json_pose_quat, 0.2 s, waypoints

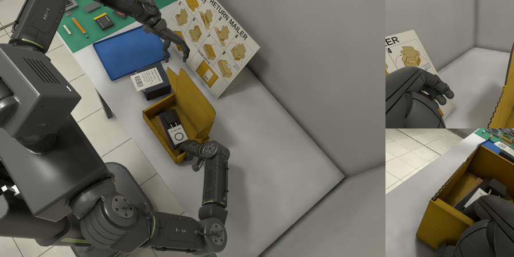R 393 -111 772, -27 -6 -96, -2 100 -6, 4, tips 14 32 103, 16 48 104, 4 48 103, -10 48 102, -23 48 92. L 551 175 963, -27 -55 -79, -83 55 -10, 53, tips 13 -6 105, 18 -72 105, 3 -72 105, -11 -72 103, -23 -74 91. Base. Camera 121 -323 1934, 30 23 -93, 79 -60 11
{"right": {"position": [0.393, -0.111, 0.772], "rotation": [0.137, 0.006, -0.990, 0.031], "gripper": 0.004, "thumb": [0.014, 0.032, 0.103], "index": [0.016, 0.048, 0.104], "middle": [0.004, 0.048, 0.103], "ring": [-0.010, 0.048, 0.102], "little": [-0.023, 0.048, 0.092]}, "left": {"position": [0.551, 0.175, 0.963], "rotation": [0.260, 0.431, -0.842, 0.193], "gripper": 0.053, "thumb": [0.013, -0.006, 0.105], "index": [0.018, -0.072, 0.105], "middle": [0.003, -0.072, 0.105], "ring": [-0.011, -0.072, 0.103], "little": [-0.023, -0.074, 0.091]}, "base": [0.000, 0.000, 0.000]}

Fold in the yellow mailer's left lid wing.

{"right": {"position": [0.392, -0.112, 0.763], "rotation": [0.141, 0.003, -0.989, 0.033], "gripper": 0.000, "thumb": [0.017, 0.057, 0.090], "index": [0.017, 0.036, 0.098], "middle": [0.003, 0.044, 0.101], "ring": [-0.010, 0.044, 0.100], "little": [-0.023, 0.049, 0.092]}, "left": {"position": [0.559, 0.149, 0.917], "rotation": [0.319, 0.409, -0.843, 0.143]}}
